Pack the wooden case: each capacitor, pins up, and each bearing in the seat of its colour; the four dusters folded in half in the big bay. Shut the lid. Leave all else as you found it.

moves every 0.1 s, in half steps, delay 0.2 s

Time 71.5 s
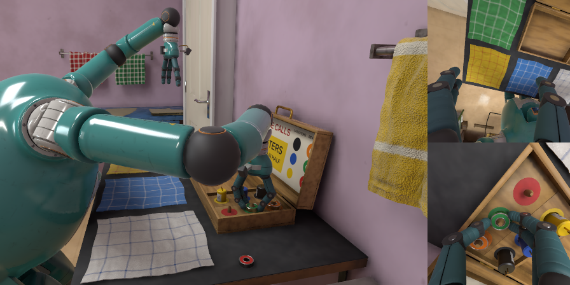C514 R531593432500600500415500552031t500477645i512525646m488525647e502537364 L463518549500600500544500410126t500575645i512426647m488426647e401495573

hold
hold
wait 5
R500488500t500498500i500501500m500502500
R498476499
R498466495
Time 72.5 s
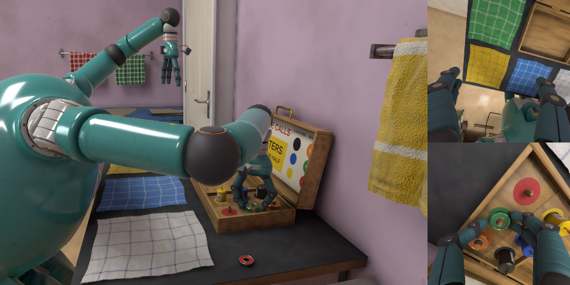C514 R531593432500600500415500552039t500471645i512528646m488528647e502537364 L463518549500600500544500410126t500575645i512426647m488426647e401495573

R497462486500502500500i500501500
R495472472500506500500
R491488457500510500500
R488498447500512500500
R488500442500510500500
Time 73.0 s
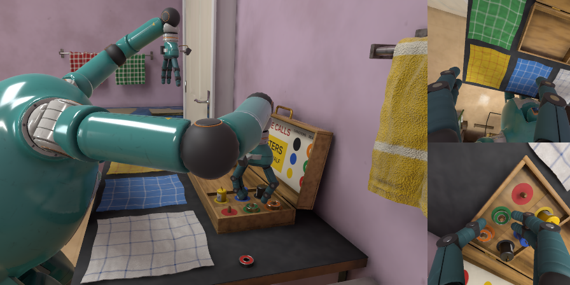C514 R530585427500600500416500555043t500469645i512529646m488529647e499533358 L463518549500600500544499410126t500575645i512426647m488426647e401495573

R488502442500510500500
R489502445500512500500
R489502445499512502500
R488502442499512502500
R488502442500512500500
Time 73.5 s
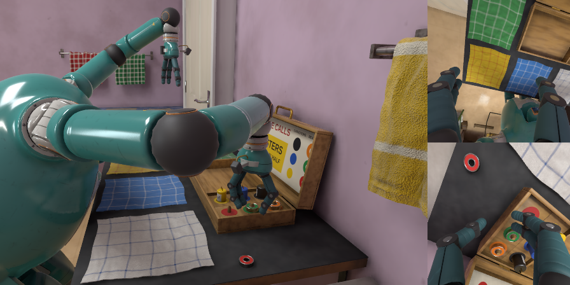C514 R527585412500600500423500563043t500469645i512529646m488529647e489526346 L463518549500600499544499410126t500575645i512426647m488426647e401495573

R490502443500510500500
R488504447500510500500
R489510449500510500500
R490522452500508500500
R492532457
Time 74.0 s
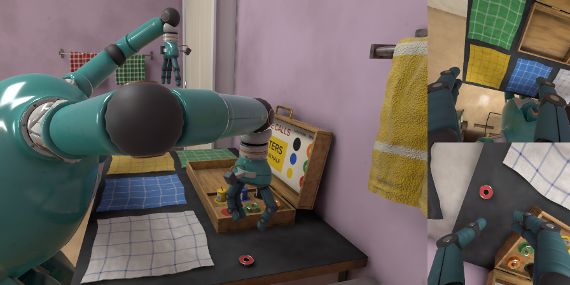C514 R523586397500600500430500571043t500469645i512529646m488529647e478516338 L463518549500600500544499410126t500575645i512426647m488426647e401495573

R495534467
R496532474
R497524481
R499516488
R501508494
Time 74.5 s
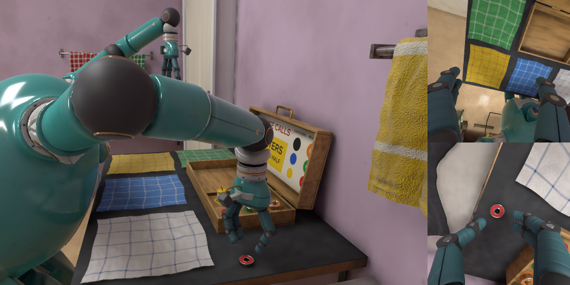C514 R522594387500600500431500573043t500469645i512529646m488529647e473512336 L463518549500600500544499410126t500575645i512426647m488426647e401495573

R501502498
hold
hold
R500502500
R500506500
R500512500
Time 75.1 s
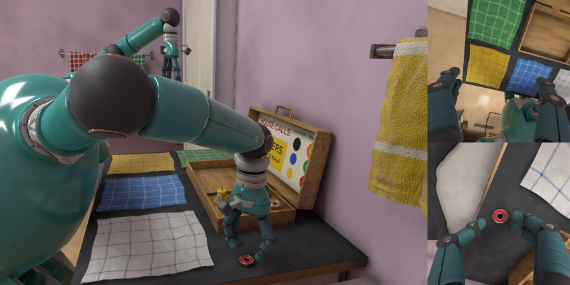C514 R522596386500600500431500573043t500469645i512529646m488529647e473512335 L463518549500600500544500410126t500575645i512426647m488426647e401495573

R500516500
R500518500
R500518500
R500516500
R500512500
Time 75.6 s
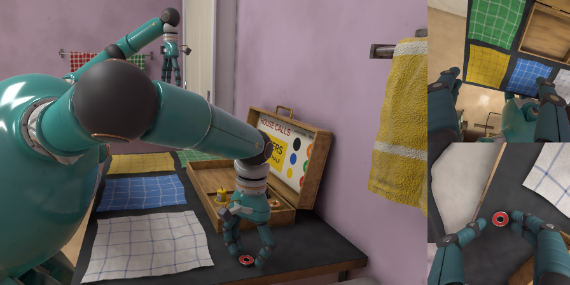C514 R522600386500600500431500573043t500469645i512529646m488529647e474513336 L463518549500600500544500410126t500575645i512426647m488426647e401495573

R502508501
R502506501
R500504500
hold
hold
Rt500504500i500496500m500495500
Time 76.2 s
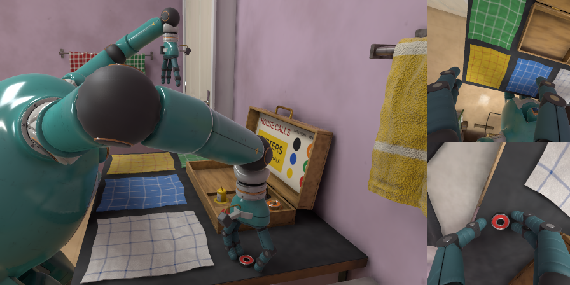C514 R522601386500600500431500573043t500470645i512529646m488529646e475514336 L463518549500600500544499410126t500575645i512426647m488426647e401495573

hold
Rt500505500
Rt500505500i500496500m500495500
Rt500505500i500496500m500495500
Rt500505500i500496500m500495500
Rt500506500i500496501m500495500
Ri500496501m500495500
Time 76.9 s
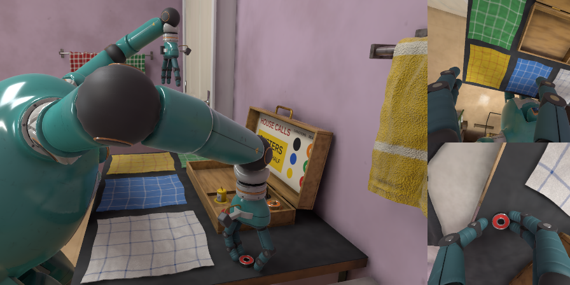C514 R522601386501600500431501573035t500473646i512524646m488525647e475514336 L463518549500600500544499410126t500575645i512426647m488426647e401495573

Rt500506499i500495500m500495500
Rt500507500i500494500m500495500
Ri500494500m500494500
Rt500501500m500499500
Rt500504499i500497499m500497499
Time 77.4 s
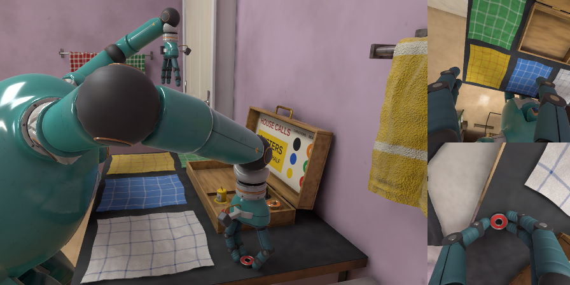C514 R522601386500600500431500573026t500477646i512520647m488520647e475514336 L463518549500600500544499410126t500575645i512426647m488426647e401495573

Rt500509497i500495498m500494498
Rt500513496i500492497m500491497
Rt500514495i500491497m500491497
Rm500491497
hold
Rm500491497
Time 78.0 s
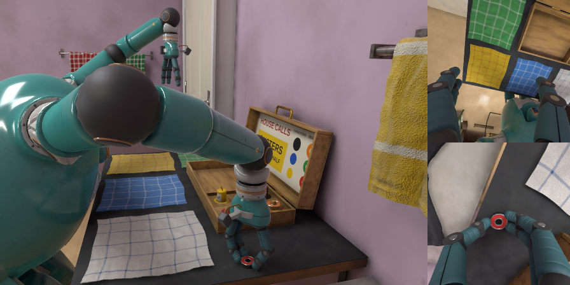C514 R522601386501600500431501573023t500478646i512518647m488518647e475514336 L463518549500600500544500410126t500575645i512426647m488426647e401495573

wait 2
R499498502
R497492501
R500486500
R500484500
R500488500
R500492500
